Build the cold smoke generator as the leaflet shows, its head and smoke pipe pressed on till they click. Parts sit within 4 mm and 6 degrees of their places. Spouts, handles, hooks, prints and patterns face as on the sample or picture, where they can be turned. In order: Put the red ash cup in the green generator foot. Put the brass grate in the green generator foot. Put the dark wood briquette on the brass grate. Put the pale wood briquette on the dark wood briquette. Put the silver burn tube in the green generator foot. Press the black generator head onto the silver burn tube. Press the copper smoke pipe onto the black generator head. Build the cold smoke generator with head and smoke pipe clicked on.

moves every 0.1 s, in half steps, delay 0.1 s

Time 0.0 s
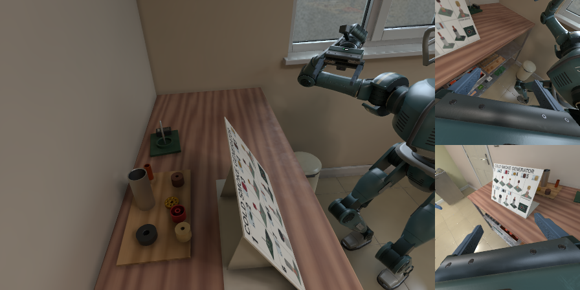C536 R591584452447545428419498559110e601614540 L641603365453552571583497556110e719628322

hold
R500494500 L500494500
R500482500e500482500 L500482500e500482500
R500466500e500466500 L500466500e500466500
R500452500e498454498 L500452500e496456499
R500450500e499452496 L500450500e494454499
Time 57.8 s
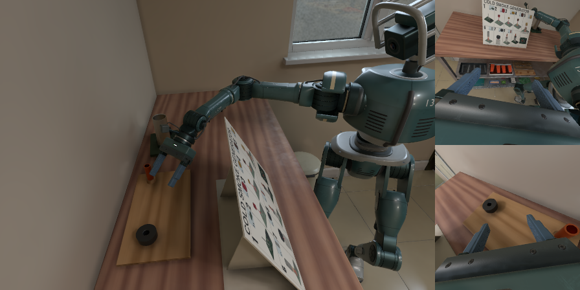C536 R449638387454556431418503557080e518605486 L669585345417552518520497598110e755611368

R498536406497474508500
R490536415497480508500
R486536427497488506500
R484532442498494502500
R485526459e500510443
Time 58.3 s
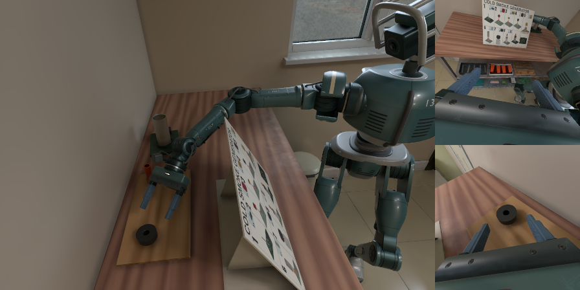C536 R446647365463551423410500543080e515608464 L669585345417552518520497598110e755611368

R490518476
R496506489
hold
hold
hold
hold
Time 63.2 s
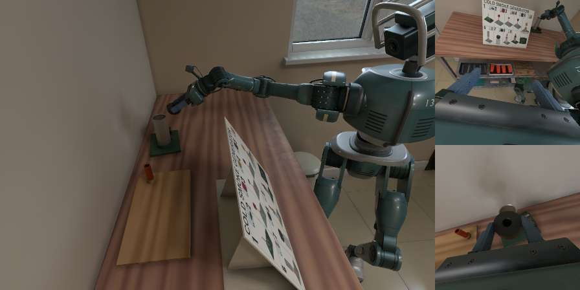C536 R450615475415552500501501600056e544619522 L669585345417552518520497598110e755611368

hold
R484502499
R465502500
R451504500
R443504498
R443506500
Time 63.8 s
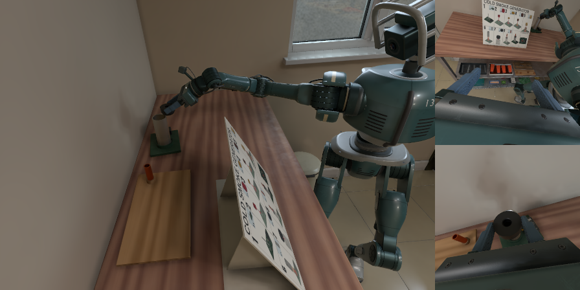C536 R440615475415552500501501600056e540616518 L669585345417552518520497598110e755611368

R451508500
R471514501e488500488
R490518500e500508498
R498520500e506510503
R500522500
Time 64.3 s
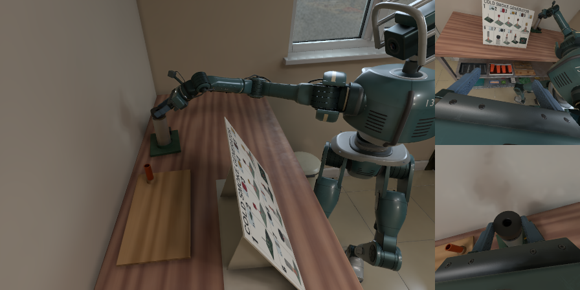C536 R432620475415552500501501600056e537616516 L669585345417552518520497598110e755611368

R501526504500502498500
R501528508501502496500
R500540512502502490500
R499556516504504487500
R499568520505506485500
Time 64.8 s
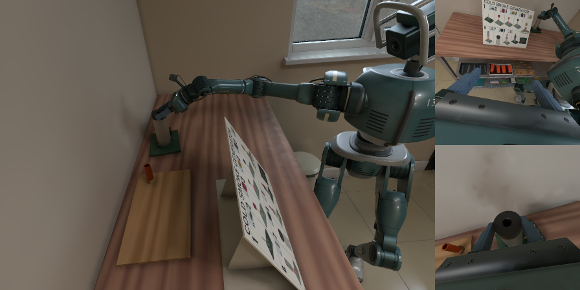C536 R433623475414551500501501600057e538616516 L670585345416552518520497598110e755611368

R498572524503506480500
R496572524
R496570524
R497554518505504483500
R496536511504502489500
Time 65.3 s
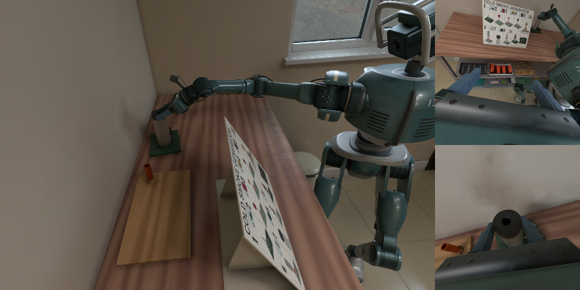C536 R433623475414551500501502600056e538616517 L670586345416552518520497598110e755611369

R497518506501500492500e498504498
R498502502501500496500e497506495
R498498502e498500498
hold
R500498500
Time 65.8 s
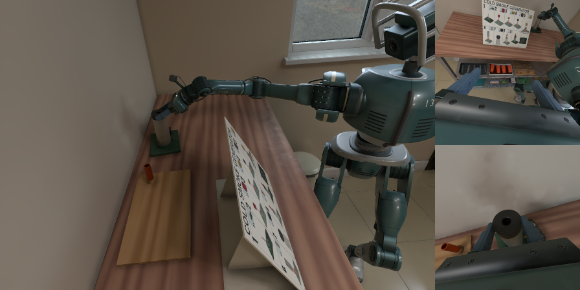C536 R432623475415552500501502600056e538617516 L669585345417552518520497598110e755611368

R500498500502500500500
hold
R500496498
R502490498
hold
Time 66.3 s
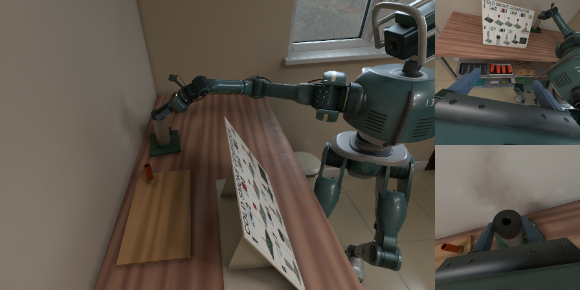C536 R433621475415552500501501600056e537616516 L669585345417552518520497598110e755611368

hold
hold
R500486500
R500472500
R500470500
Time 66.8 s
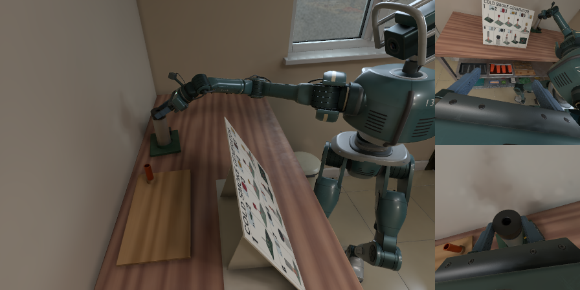C536 R433618475415552500501501600056e537616516 L669585345417552518520497598110e755611368

R500476500
R500494500
R500512500
R500524500
R500526500
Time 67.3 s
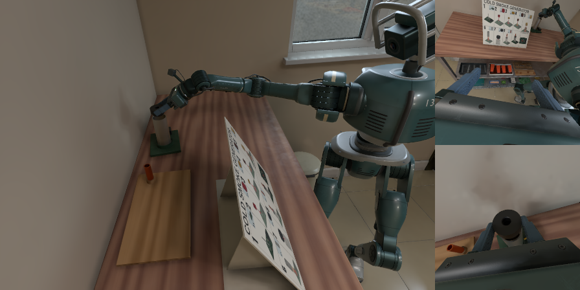C536 R433619474415552500501501600056e537615516 L669585345417552518520497598110e755611368

R502524500
R502522502
R499526504500500498500e502510500
R501532508501502494500
R500544512504504490500
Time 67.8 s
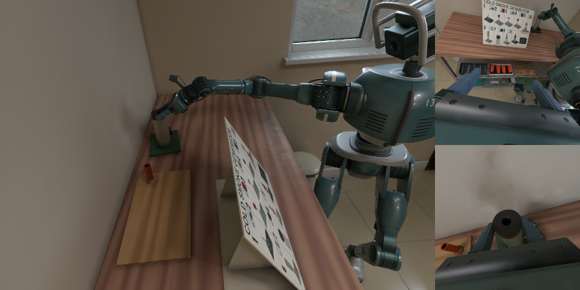C536 R433623475414551500501502600056e538617517 L670585345416552518520497598110e755611368

R499560516504504487500
R499570520505504483500
R498580522506506479500
R496584522
R489512502500500498500 L487498502
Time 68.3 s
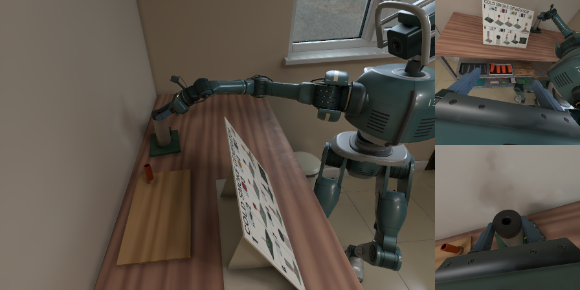C536 R433623475413549500501502600056e538617517 L671585345416551518520497598110e755611368

R489514502
hold
hold
hold
R495514503
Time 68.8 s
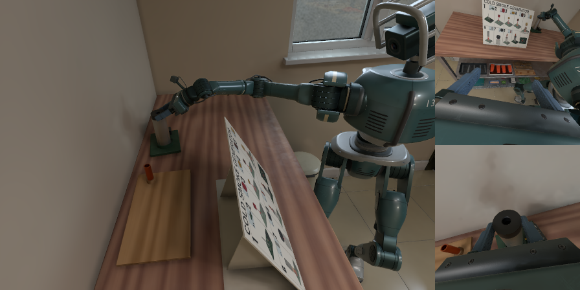C536 R432623475412548500501502600056e539616517 L670585345417552518520497598110e755611368

R495512503
R497510504
R497508504
R499506504
hold
R500500502
R502496502500500500500
R502490502502500502500
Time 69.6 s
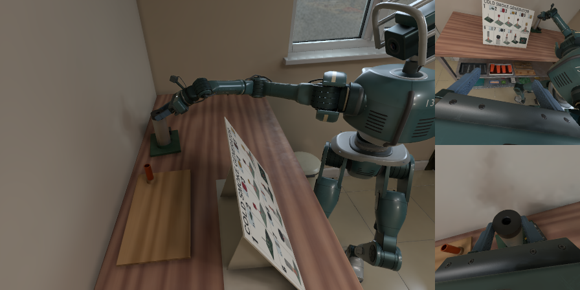C536 R432623475413549500501502600056e538616517 L669585345417552518520497598110e755611368

R504486503
R504488501
hold
hold
R502500502
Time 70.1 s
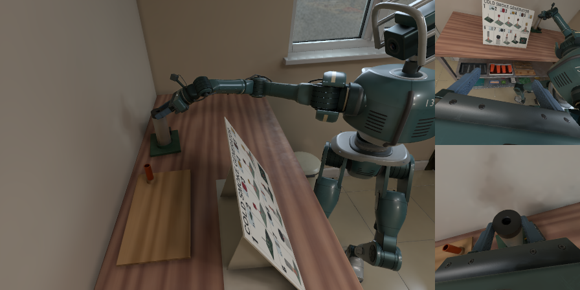C536 R433621475413549500501502600056e539616518 L669585345417552518520497598110e755611368

R502504502
R502508500
R500506500
R500504500
R502500500502500500524
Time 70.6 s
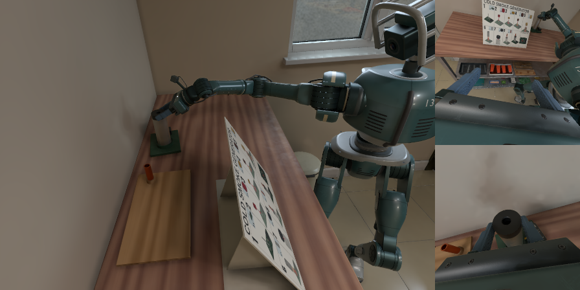C536 R433623475413549500501502600056e539616518 L669585345417552518520497598110e755611368

hold
hold
hold
hold
hold
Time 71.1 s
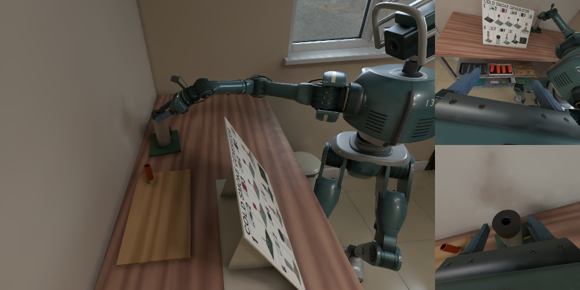C536 R433623475413548500501501600080e539616518 L669585345417552518520497598110e755611368

R502500500
R514494500
R529484497
R548476482501496496500e511508508
R559474463501492492466
R548488433503484484500
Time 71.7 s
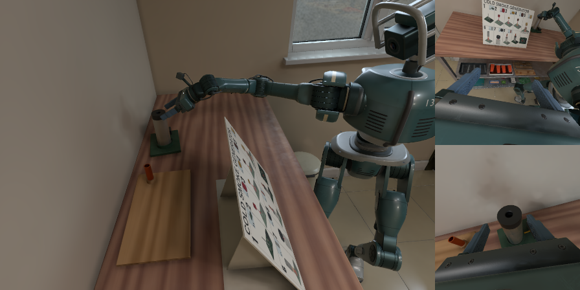C536 R442618471414551498498501600078e541617520 L669585345417552518520497598110e755611368

R528506407506478479500
R510518392506474475500
R502522391506474475500e447478442
R500522392504474474500e448482436
R498524396504474474500
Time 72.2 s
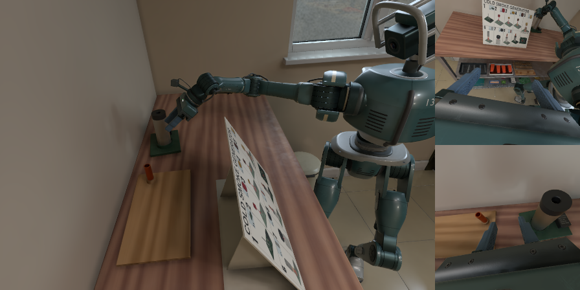C536 R446623441432571481472499596046e529611507 L669585345417552518520497598110e755610369

R490534403506476479500
R484542414505480483500
R475548435502486486500
R469550456501492492500
R472544473
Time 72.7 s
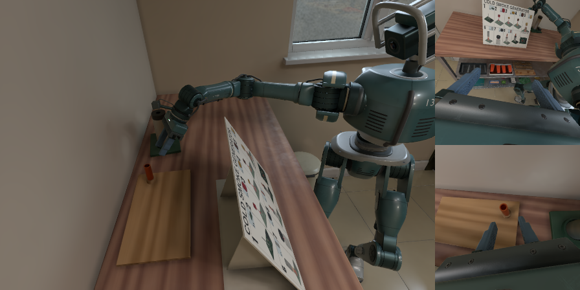C536 R440635422445580475459500591046e520605491 L669585345417552518520497598110e755611369

R480532486
R489516494
hold
hold
hold
R494508499
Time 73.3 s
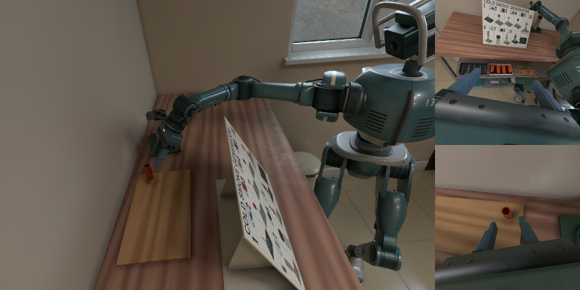C536 R438638421445579475459500591046e519604489 L669585345417552518520497598110e755611369

R489516496
R483524493
R479528490
R477532490
R479530490
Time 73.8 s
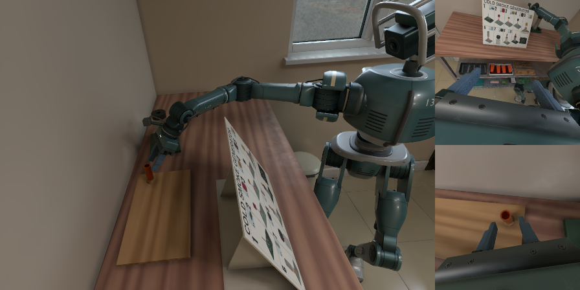C536 R433645418445580475459500591046e518604484 L669585345417552518520497598110e755611369

R481526493
R485520495500500500460
R490512496500500500460
R496506497500500500460
R500502498500500500463
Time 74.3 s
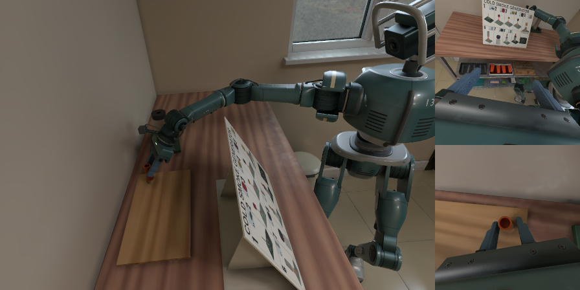C536 R430649417445579475459500591028e517604480 L669585345417552518520497598110e755611369

R500500500
hold
R500498500
R500482500
R500462500
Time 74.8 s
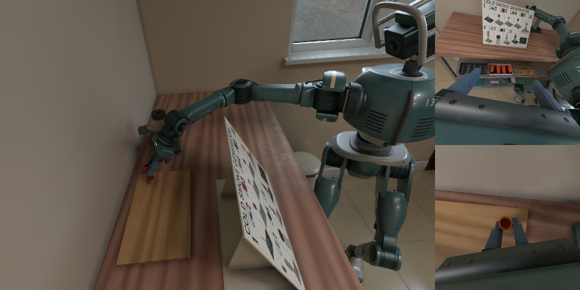C536 R430648417445580475459500591023e517604480 L669585345417552518520497598110e755611369

R503432507
R508408514500504500500
R521406532500510500500
R532418552500514500500
R538430574498518500500
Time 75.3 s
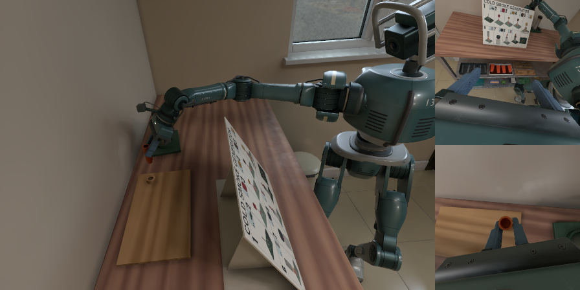C536 R435624426443579479466500594023e518603485 L669585345417552518520497598110e755611369

R540440584500522500500
R537446592500524500500e520518546
R532448597500526500500e520522536
R523452603500528500500
R516458606500530500500
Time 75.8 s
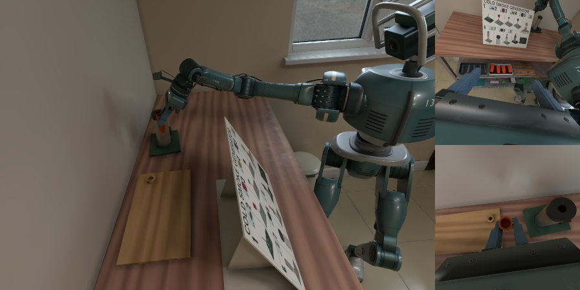C536 R444610452439579493489501599023e523607497 L669585345417552518520497598110e755611368

R506466609500530498500
R497472603500528500500
R492482580502522500500
R493490552502516500500
R496496524
